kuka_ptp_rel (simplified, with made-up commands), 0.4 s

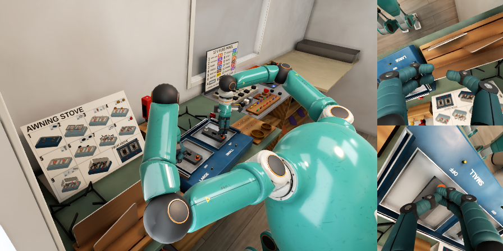R joints 127 49 -80 102 -72 85 113, 459 -20 106, -7 5 -100, -84 54 9, 0, tips 0 -5 143, 12 1 144, -12 2 145. L joints 148 120 -87 125 -63 110 116, 330 391 225, 0 0 -100, 25 97 0, 20, tips 0 19 129, 12 -18 131, -12 -18 131. Torso joints 347. Base. Camera -137 725 752, 62 -56 -55, -64 -76 5

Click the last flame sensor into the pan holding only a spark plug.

R: PTP_REL {A1 -0.60, A2 0.10, A3 -0.30, A4 0.21, A5 -0.59, A6 -0.50, A7 -0.13}
R: SET_thumb({thumb_x 0.0, thumb_y 1.5, thumb_z -0.5})
R: SET_index({index_x 0.0, index_y -1.2, index_z -0.3})
L: PTP_REL {A1 0.02, A2 -0.05, A3 0.04, A4 0.01, A5 0.04, A6 0.02, A7 0.08}
L: GRIP(20.5)
